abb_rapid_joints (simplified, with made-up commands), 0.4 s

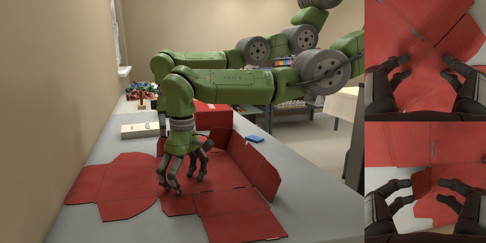R joints -3 26 42 23 154 110 57, 627 -128 55, 1 17 -98, -1 98 17, 45, tips 19 -31 129, 18 30 130, -18 30 131, -18 -30 129. L joints -10 27 25 40 37 -113 -93, 604 97 13, 1 0 -100, 77 64 0, 65, tips 19 41 142, 18 -39 141, -18 -39 142, -18 42 142. Torso joints 724. Base. Camera 666 675 346, -10 -96 -28, -99 12 -4
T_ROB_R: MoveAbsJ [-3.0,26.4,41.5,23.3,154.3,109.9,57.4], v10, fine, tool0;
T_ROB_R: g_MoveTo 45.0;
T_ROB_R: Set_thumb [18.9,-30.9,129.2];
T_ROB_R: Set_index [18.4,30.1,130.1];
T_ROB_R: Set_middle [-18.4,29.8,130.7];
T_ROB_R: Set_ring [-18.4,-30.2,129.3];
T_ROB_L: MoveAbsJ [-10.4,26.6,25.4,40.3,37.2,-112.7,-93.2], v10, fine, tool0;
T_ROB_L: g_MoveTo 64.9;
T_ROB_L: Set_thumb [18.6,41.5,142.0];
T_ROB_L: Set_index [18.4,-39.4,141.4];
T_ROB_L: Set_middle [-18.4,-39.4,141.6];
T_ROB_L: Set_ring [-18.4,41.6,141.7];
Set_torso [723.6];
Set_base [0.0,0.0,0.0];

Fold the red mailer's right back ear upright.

T_ROB_R: MoveAbsJ [-0.7,30.8,32.9,21.6,156.0,103.3,57.4], v150, fine, tool0;
T_ROB_R: g_MoveTo 35.2;
T_ROB_R: Set_thumb [18.9,-20.9,128.2];
T_ROB_R: Set_index [18.4,30.3,130.2];
T_ROB_R: Set_middle [-18.4,30.1,130.8];
T_ROB_R: Set_ring [-18.4,-24.3,129.8];
T_ROB_L: MoveAbsJ [-10.8,27.0,22.7,39.8,34.8,-108.7,-94.5], v40, fine, tool0;
T_ROB_L: g_MoveTo 49.9;
T_ROB_L: Set_thumb [18.6,37.7,141.8];
T_ROB_L: Set_index [18.4,-37.7,143.7];
T_ROB_L: Set_middle [-18.4,-35.8,143.1];
T_ROB_L: Set_ring [-18.4,39.6,142.6];
Set_torso [721.7];
Set_base [0.0,0.4,0.1];
